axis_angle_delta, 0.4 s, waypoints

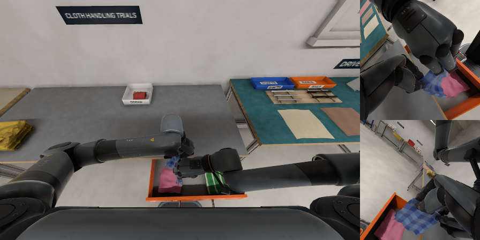R 254 -2 961, 0 34 -94, 0 94 34, 0, tips 16 35 124, 24 49 124, 6 51 125, -13 48 121. L 346 1 956, 1 36 -93, 0 93 36, 0, tips 17 -36 125, 24 -52 125, 6 -52 126, -13 -48 121. Base. Head 0 52. Camera 125 -1 1516, 62 0 -79, 0 -100 0

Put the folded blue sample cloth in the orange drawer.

right position: -0.8 0.2 -0.1; rotation: 1.00 0.05 -0.03 1.5; thumb: 0.3 1.9 -0.7; index: -0.1 -1.1 -0.4; middle: 0.0 -0.6 -0.3; ring: 0.0 0.0 0.0
left position: -0.7 0.2 -0.1; rotation: 1.00 -0.04 -0.03 1.0; thumb: 0.2 -2.0 -0.7; index: -0.1 1.2 -0.5; middle: 0.0 0.8 -0.4; ring: -0.1 -0.1 0.0
base: 0.0 0.0 0.0
head: 0.1 0.0
